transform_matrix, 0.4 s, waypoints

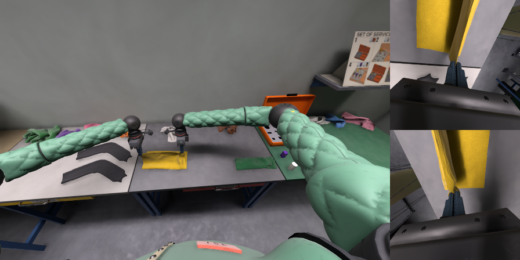R 651 33 908, -26 1 -97, 97 0 -26, 2. L 651 291 909, -26 0 -97, -97 1 26, 2. Base. Head -5 44. Camera 147 -4 1582, 71 -6 -70, -9 -100 0
right matrix: 0.004 0.966 -0.257 0.651 1.000 -0.003 0.006 0.033 0.005 -0.258 -0.966 0.908; gripper: 0.002
left matrix: -0.007 -0.965 -0.262 0.651 -1.000 0.007 -0.001 0.291 0.003 0.262 -0.965 0.909; gripper: 0.002
base: 0.000 0.000 0.000
head: -0.088 0.767

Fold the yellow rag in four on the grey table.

right matrix: 0.004 0.966 -0.258 0.652 1.000 -0.003 0.005 0.032 0.004 -0.258 -0.966 0.908; gripper: 0.000
left matrix: -0.007 -0.962 -0.271 0.654 -1.000 0.008 -0.001 0.290 0.003 0.271 -0.963 0.908; gripper: 0.000
